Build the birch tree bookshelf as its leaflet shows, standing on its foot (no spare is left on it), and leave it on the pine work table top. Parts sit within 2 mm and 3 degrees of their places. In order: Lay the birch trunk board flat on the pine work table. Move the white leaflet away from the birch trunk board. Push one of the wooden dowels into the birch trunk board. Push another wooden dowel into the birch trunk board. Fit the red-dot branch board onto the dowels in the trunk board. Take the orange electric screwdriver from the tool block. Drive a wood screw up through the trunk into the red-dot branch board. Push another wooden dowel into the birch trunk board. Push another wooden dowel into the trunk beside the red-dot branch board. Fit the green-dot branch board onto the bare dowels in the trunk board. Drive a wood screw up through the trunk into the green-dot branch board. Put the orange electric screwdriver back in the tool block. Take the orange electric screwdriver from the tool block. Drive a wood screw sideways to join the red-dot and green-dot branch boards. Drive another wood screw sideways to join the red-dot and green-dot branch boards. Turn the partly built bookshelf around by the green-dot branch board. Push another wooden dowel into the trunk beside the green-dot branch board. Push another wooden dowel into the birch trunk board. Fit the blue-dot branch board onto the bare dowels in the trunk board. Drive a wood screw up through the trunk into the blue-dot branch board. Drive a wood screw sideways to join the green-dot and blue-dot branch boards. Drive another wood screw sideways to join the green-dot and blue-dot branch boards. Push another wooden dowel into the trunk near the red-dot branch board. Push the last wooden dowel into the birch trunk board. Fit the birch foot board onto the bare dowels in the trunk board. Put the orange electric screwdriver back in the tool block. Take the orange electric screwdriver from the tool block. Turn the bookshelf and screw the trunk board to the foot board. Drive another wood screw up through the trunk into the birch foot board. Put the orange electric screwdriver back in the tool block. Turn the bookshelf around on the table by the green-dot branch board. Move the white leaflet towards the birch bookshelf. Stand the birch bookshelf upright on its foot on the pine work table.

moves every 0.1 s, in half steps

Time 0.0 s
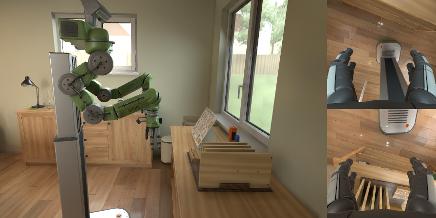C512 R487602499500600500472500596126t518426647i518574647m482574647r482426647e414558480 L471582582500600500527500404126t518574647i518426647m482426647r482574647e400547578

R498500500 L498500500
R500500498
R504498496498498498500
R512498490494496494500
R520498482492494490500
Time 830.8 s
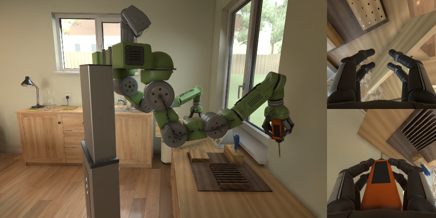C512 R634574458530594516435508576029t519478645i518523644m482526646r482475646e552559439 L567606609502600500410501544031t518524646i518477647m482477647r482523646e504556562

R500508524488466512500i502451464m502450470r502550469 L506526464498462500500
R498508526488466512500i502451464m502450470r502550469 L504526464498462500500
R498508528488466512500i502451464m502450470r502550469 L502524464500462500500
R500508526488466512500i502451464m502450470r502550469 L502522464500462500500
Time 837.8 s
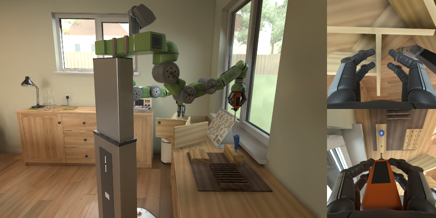C512 R629561574500600506400500499029t519478645i518523644m482526646r482475646e565526536 L542602656500600500476500403031t518523646i518477647m482477647r482523646e480544609

Ri502451465m502450470r502550469
Ri502451465m502450470r502550469
Ri502451465m502450470r502550469
Ri502451465m502450470r502550469
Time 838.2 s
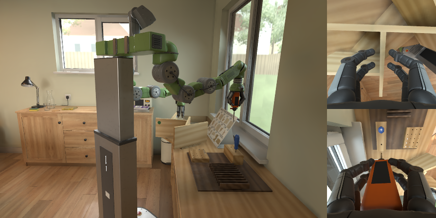C512 R628561577500600505400500499029t519478645i518523644m482526646r482475646e565526537 L541603659500600500476500403031t518523646i518477647m482477647r482523646e480544610

Ri502451465m502450470r502550469
R496506500i502451465m502450470r502550469 L498502500
R498528506i502451465m502450470r502550469e500514502 L498510502
R498554506i502451465m502450470r502550469e496526500 L498514498
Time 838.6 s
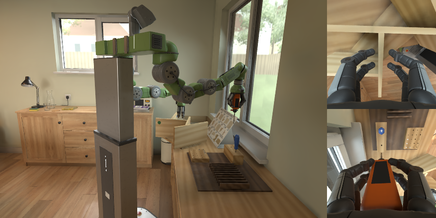C512 R629565576500600505400500499029t519478645i518523644m482526646r482475646e565527536 L541604658500600500476500403031t518523646i518477647m482477647r482523646e480544610

R500574500i502451465m502450470r502550469 L498512496
R502588496i502451465m502450470r502550469 L498508494502500500500
R504592494i502451465m502450470r502550469
R500592494i502451465m502450470r502550469
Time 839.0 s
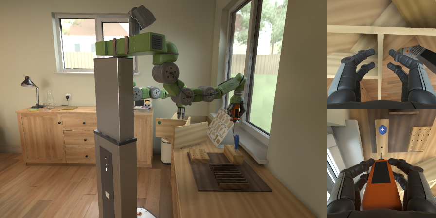C512 R630584575499600505400499499029t519478645i518523644m482526646r482475646e564538536 L542605657500600500476500403031t518523646i518477647m482477647r482523646e480546609

R494584494i502451465m502450470r502550469 L498498500
R488570494i502451465m502450470r502550469
R488546496i502451465m502450470r502550469
R488526496i502451465m502450470r502550469
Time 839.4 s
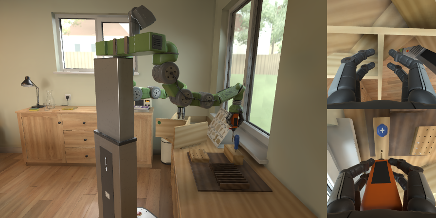C512 R629598575500600505400500499029t519478645i518523644m482526646r482475646e562547534 L542606657500600500476500403031t518523646i518477647m482477647r482523646e480546609

R492508498i502451465m502450470r502550469
Ri502451465m502450470r502550469
Ri502451465m502450470r502550469
Ri502451465m502450470r502550469
R496496498500502500500i502451465m502450470r502550469
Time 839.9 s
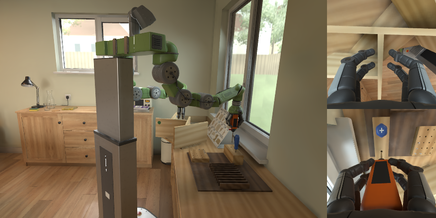C512 R628599574500600506400500499029t519478645i518523644m482526646r482475646e561549534 L542606657500600501476501403031t518523646i518477647m482477647r482523646e480546609

Ri502451465m502450470r502550469
Ri502451465m502450470r502550469 L494498500
R496494500i502451465m502450470r502550469
Ri502451465m502450470r502550469
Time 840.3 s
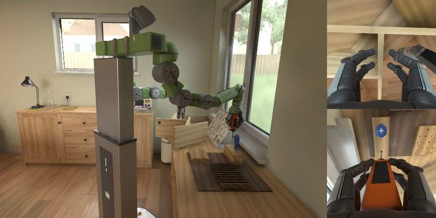C512 R628599574500600506400500500029t519478645i518523644m482526646r482475646e561549534 L542606657500600500476500403031t518523646i518477647m482477647r482523646e480546609

Ri502451465m502450470r502550469 L496498500
Ri502451465m502450470r502550469
Ri502451465m502449470r502550469
Ri502451465m502449470r502550469
Ri502451465m502450470r502550469
Ri502451465m502450470r502550469
Ri502451465m502450470r502550469
Ri502451465m502449470r502550469
R496500500i502451465m502449470r502550469
R496506500i502451465m502450470r502550469
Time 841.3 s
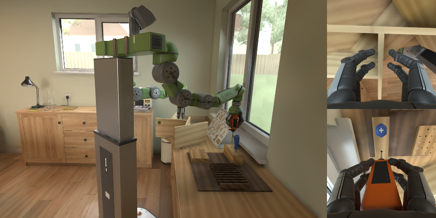C512 R628600574500600505400500500029t519478645i518523644m482526646r482475646e561549534 L542606657500600500476500403031t518523646i518477647m482477647r482523646e480546609

R496514500i502451465m502450470r502550469
R494518500502500500500i502451465m502450470r502550469
R494520502i502451465m502449470r502550469
R496518502i502451465m502449470r502550469
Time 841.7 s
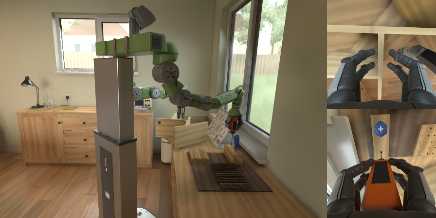C512 R628605575499600506400499499029t519478645i518523644m482526646r482475646e561551534 L542606657500600501476500403031t518523646i518477647m482477647r482523646e480546609

R496516500500500498500i502451465m502450470r502550469
R496512500i502451465m502450470r502550469
R496510500i502451465m502450470r502550469
R496508500i502451465m502449470r502550469
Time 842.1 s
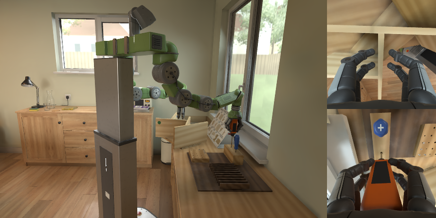C512 R628608575500600506400500500029t519478645i518523644m482526646r482475646e560552534 L542606657500600500476500403031t518523646i518477647m482477647r482523646e480546609

R496506498i502451465m502449470r502550469
R496506498i502451465m502449470r502550469
R496504500i502451465m502450470r502550469
R496502500i502451465m502450470r502550469
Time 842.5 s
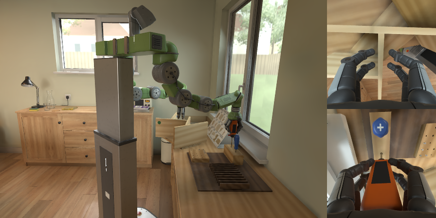C512 R628610575500600506400500500029t519478645i518523644m482526646r482475646e560553534 L542606657500600501476500403031t518523646i518477647m482477647r482523646e480546609

Ri502451465m502449470r502550469
Ri502451465m502449470r502550469
Ri502451465m502449470r502550469
Ri502451465m502450470r502550469
Ri502451465m502449470r502550469
Ri502451465m502449470r502550469
Ri502451465m502449470r502550469
R496496500i502451465m502449470r502550469
Ri502451465m502449470r502550469
Ri502451465m502449470r502550469
R496494500i502451465m502449470r502550469
Ri502451465m502449470r502550469
R496498500i502451465m502449470r502550469
R496506500i502451465m502449470r502550469
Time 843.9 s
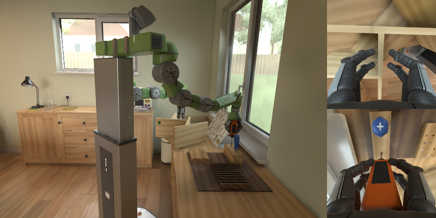C512 R628611575500600506400500500029t519478645i518523644m482526646r482475646e560553534 L542606657500600500476500403031t518523646i518477647m482477647r482523646e480546609

R496514498i502451465m502449470r502550469
R496522498i502451465m502449470r502550469
R496526500i502451465m502449470r502550469
R496528500i502451465m502449470r502550469
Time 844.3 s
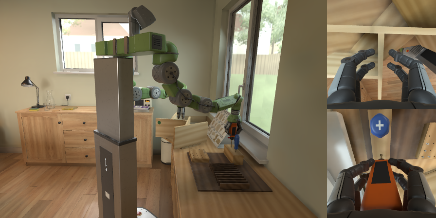C512 R628616575500600506400500500029t519478645i518523644m482526646r482475646e560555534 L542606657500600501476500403031t518523646i518477647m482477647r482523646e480546609

R496526500i502451465m502449470r502550469
R496524498i502451465m502450470r502550469
R496520498i502451465m502450470r502550469
R496512498i502451465m502450470r502550469
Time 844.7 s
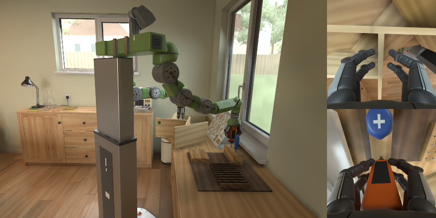C512 R628621575500600506400500500029t519478645i518523644m482526646r482475646e560556534 L542606657500600501476501403031t518523646i518477647m482477647r482523646e480546609

R496506500i502451465m502450470r502550469
R496502500i502451465m502449470r502550469
R496500500t499523490i502464481m502464484r502536483
Rt500506498i500490497m501490498r501510498
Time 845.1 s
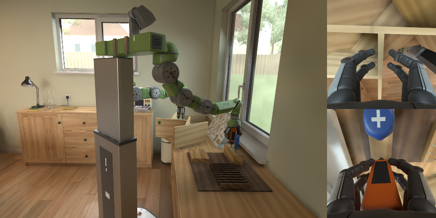C512 R628624575500600506400500500029t519478645i518523644m482526646r482475646e560556534 L542606657500600501476500403031t518523646i518477647m482477647r482523646e480546609

Rt500499500i500500501m500501500r500499500
Rt500499500i500501500m500501500
Rt500499500i500501500m500502500r500499500
Rt500499500i500501500m500502500r500499500
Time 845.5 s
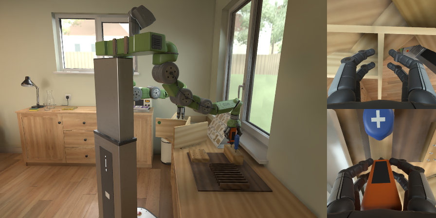C512 R628624575500600506400500500034t519475645i518525645m482528647r482472646e560556534 L541606657500600501476501403031t518523646i518477647m482477647r482523646e480546609

Rt500493500i500507500m500506500r500494500
Rt499489501i500511501m500507500r500491500
Ri500511501r500493500
Ri500506501
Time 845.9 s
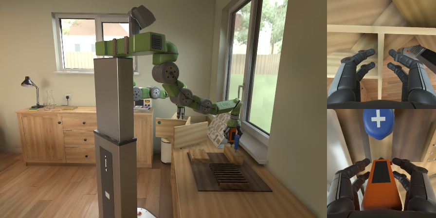C512 R628624575500600506400500500053t518465646i518535646m482535647r482465646e560556534 L541606657500600500476500403031t518523646i518477647m482477647r482523646e480546609

Ri500501500
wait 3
R498494498
hold
R496492500
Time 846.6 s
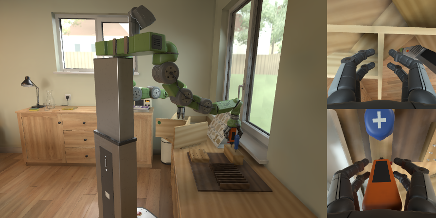C512 R628623575500600506400500500056t518464646i518536646m482536647r482464646e560556534 L541606657500600500476500403031t518523646i518477647m482477647r482523646e480546609

R496494500
hold
hold
R496496500498498500500
R496494504494498500500
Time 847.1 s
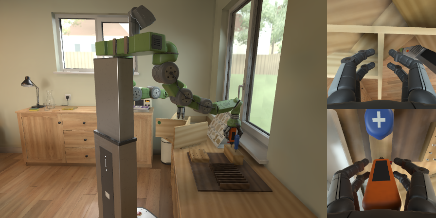C512 R628623575500600506400500499056t518464646i518536646m482536647r482464646e560556534 L541606657500600501476500403031t518523646i518477647m482477647r482523646e480546609

R496492506492498500500
R496494504492498500500
R496498504494498500500
R496502502496498500500
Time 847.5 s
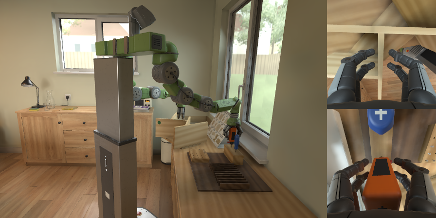C512 R628622576500600501400500498056t518464646i518536646m482536647r482464646e561553537 L541606657500600500476500403031t518523646i518477647m482477647r482523646e480546609

hold
hold
R496498498
Rt500505500i500495500m500495500r500505500
R496500498
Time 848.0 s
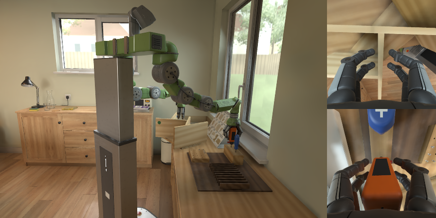C512 R628622577500600500400500497052t518466646i518534646m482534647r482466647e561553537 L541606657500600501476500403031t518523646i518477647m482477647r482523646e480546609

Rm500495500r500505500
Rt500504500i500496500m500495500r500505500
Rt500504500i500496500m500495500r500505500
Rt500504500i500496500m500495500r500505500
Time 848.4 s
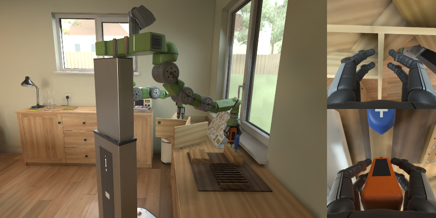C512 R628623576500600500400500497043t518470646i518530646m482529647r482471647e561553537 L541606657500600500476500403031t518523646i518477647m482477647r482523646e480546609

Rt500504500i500496500m500495500r500505500
Rt500504500i500496500m500499500r500499500
Rt500506498i500491498m500489497r500510497
Rt500521492i500469488m500468487r500532487
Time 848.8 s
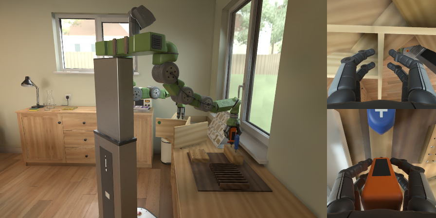C512 R628623576500600500400500497038t518473646i518527646m482527647r482473646e561553537 L541606657500600500476500403031t518523646i518477647m482477647r482523646e480546609

Rt500534483i500453473m500451472r500549472
Rt500538480i500449468m500448467r500552467
hold
Rt500536481
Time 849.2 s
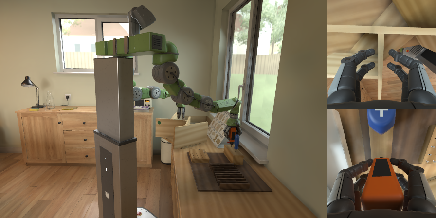C512 R628623577500600500400500497035t518475645i518526646m482526646r482475646e561553537 L542606657500600500476500403031t518523646i518477647m482477647r482523646e480546609

Rr500550468
hold
hold
hold
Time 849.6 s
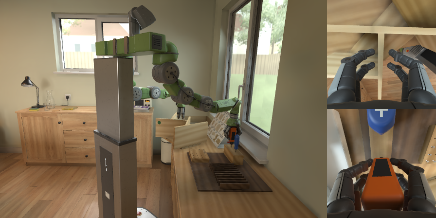C512 R628623576500600500400500497035t518475645i518526646m482526646r482475646e561553537 L542606657500600500476500403031t518523646i518477647m482477647r482523646e480546609

hold
hold
hold
hold
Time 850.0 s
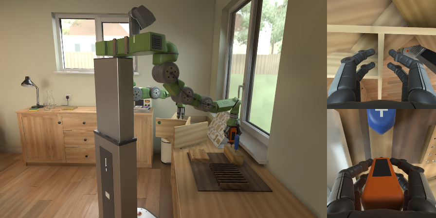C512 R628623576500600500400500497035t518475645i518526646m482526646r482475646e561553537 L542606657500600500476500403031t518523646i518477647m482477647r482523646e480546609

hold
hold
R496494500
hold
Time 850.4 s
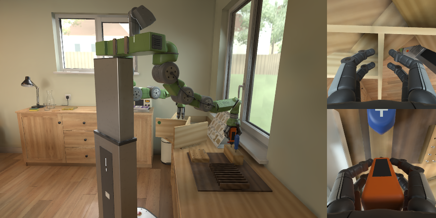C512 R628623577500600500400500497035t518475645i518526646m482526646r482475646e561553537 L542606657500600500476500403031t518523646i518477647m482477647r482523646e480546609

hold
R496494498
hold
R496494498
R496490498
R496484498
R496476500
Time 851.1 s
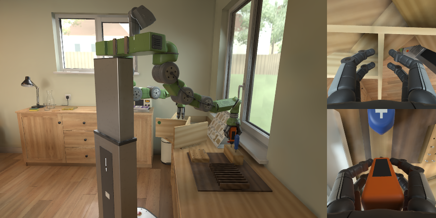C512 R628622576500600500400500497035t518475645i518526646m482526646r482475646e561553537 L542606657500600500476500403031t518523646i518477647m482477647r482523646e480546609

R496468500
R496458500
R496452498
R496446498
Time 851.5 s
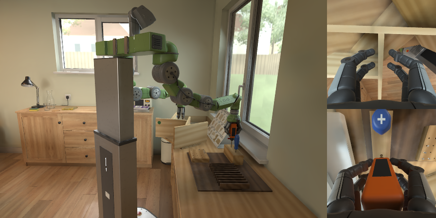C512 R628614577500600500400500497035t518475645i518526646m482526646r482475646e561552537 L542606657500600500476500403031t518523646i518477647m482477647r482523646e480546609

R496444498
R496446500
R496452500
R498462498
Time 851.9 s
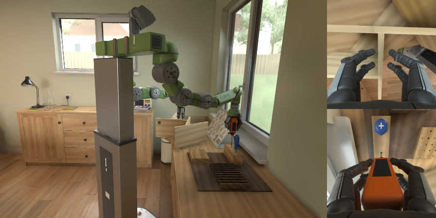C512 R628604577500600500400500497035t518475645i518526646m482526646r482475646e561548537 L542606657500600500476500403031t518523646i518477647m482477647r482523646e480546609

R496474498
R496486498
hold
hold
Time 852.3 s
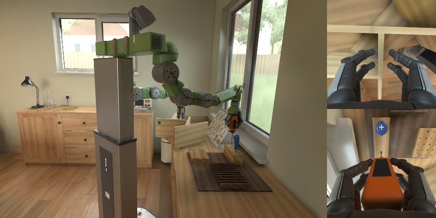C512 R628601576500600500400500497035t518475645i518526646m482526646r482475646e561547537 L542606657500600500476500403031t518523646i518477647m482477647r482523646e480546609

hold
hold
R496496500
R496498500
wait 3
L496510500
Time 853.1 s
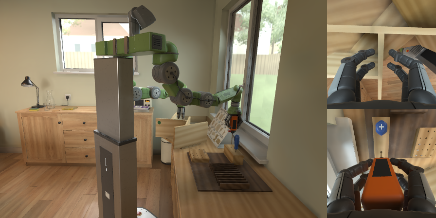C512 R628602577500600500400500497035t518475645i518526646m482526646r482475646e561547537 L542606657500600500476500403031t518523646i518477647m482477647r482523646e480546609

L496520500
L496528500
L496530500
L496530498
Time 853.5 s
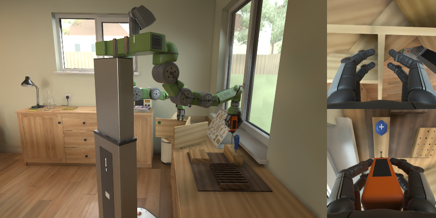C512 R628602577500600500400500497035t518475645i518526646m482526646r482475646e561547537 L541611658500600500476500403031t518523646i518477647m482477647r482523646e480548609

L496524498
L496516498
L496508500
L496504500
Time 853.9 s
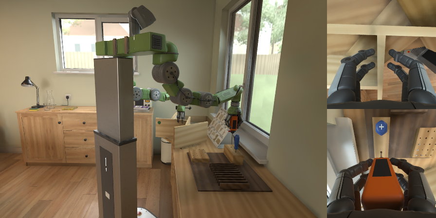C512 R628602577500600500400500497035t518475645i518526646m482526646r482475646e561547537 L541615657500600500476500403031t518523646i518477647m482477647r482523646e480550609

hold
hold
L498498498t500498500i500503500m500503500r500498500
Lt500495500i500505500m500505500r500496500
L496498498i500505500m500505500
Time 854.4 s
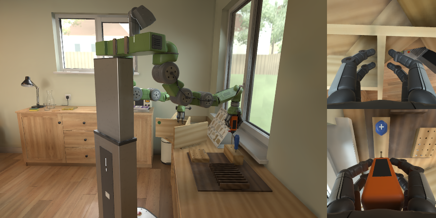C512 R628602577500600500400500497035t518475645i518526646m482526646r482475646e561547537 L542616658500600501476501403027t518522646i518479647m482479647r482521646e480550609

Lt500495500i500505500m500505500r500496500
Lt500495500i500505500m500506500r500496500
Lt500495500i500505500m500506500r500496500
Lt500495500i500506500m500506500r500496500
